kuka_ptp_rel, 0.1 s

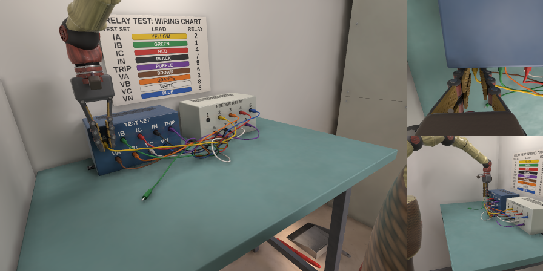R joints -15 50 18 52 0 61 20, 780 206 110, -2 0 -100, -8 -100 0, 18. Torso joints 300. Base. Camera 138 338 309, 76 -56 -32, -61 -79 -7

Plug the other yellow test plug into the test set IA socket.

PTP_REL {A1 0.01, A2 0.17, A3 -0.08, A4 -0.15, A5 0.01, A6 0.09, A7 -0.01}
GRIP(22.5)
